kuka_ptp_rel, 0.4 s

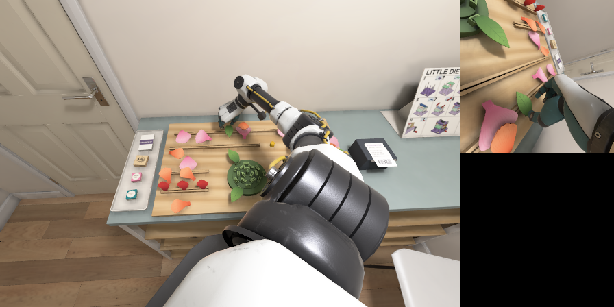R joints 13 56 66 88 -69 -97, 431 -569 61, 28 -19 -94, 45 89 -4, 19, tips 15 23 124, 15 70 125, 6 44 74, -10 40 66, -21 39 60. Torso joints 446. Base. Head -53 53. Camera 36 -66 691, 36 -48 -80, -80 -60 0

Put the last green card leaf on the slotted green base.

PTP_REL {A1 0.14, A2 -0.10, A3 -0.36, A4 0.14, A5 -0.05, A6 -0.46}
GRIP(18.9)
